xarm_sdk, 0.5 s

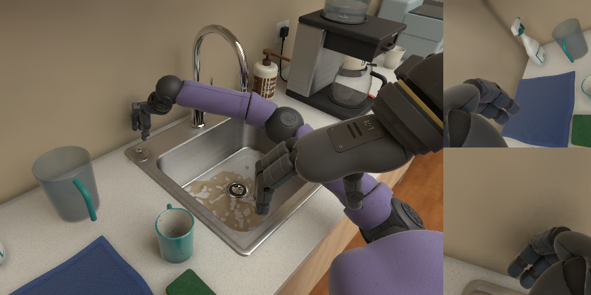R 726 -584 254, 23 14 -96, 51 -86 -1, 38, tips 17 13 105, 26 67 106, 7 67 106. L 406 -80 538, 0 0 -100, -100 0 0, 83, tips 17 11 104, 26 -92 107, 7 -92 107. Camera 509 146 789, -2 -78 -63, -100 0 3
right.set_servo_cartesian([725.6, -583.9, 253.5, -179.7, -15.4, 30.3])
right.set_gripper_position(390)
right.move_thumb(16.9, 13.4, 105.4)
right.move_index(26.3, 67.0, 106.1)
right.move_middle(7.2, 67.0, 106.1)
left.set_servo_cartesian([406.3, -80.1, 537.5, 179.9, 0.1, -90.1])
left.set_gripper_position(850)
left.move_thumb(16.7, 10.8, 104.2)
left.move_index(26.3, -91.8, 106.6)
left.move_middle(7.2, -91.8, 106.6)

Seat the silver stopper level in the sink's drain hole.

right.set_servo_cartesian([732.8, -574.4, 207.3, -179.7, -15.4, 30.3])
right.set_gripper_position(367)
right.move_thumb(16.9, 17.4, 105.4)
right.move_index(26.3, 66.0, 106.0)
right.move_middle(7.2, 67.2, 106.1)
left.set_servo_cartesian([406.2, -80.1, 537.5, 180.0, 0.0, -90.1])
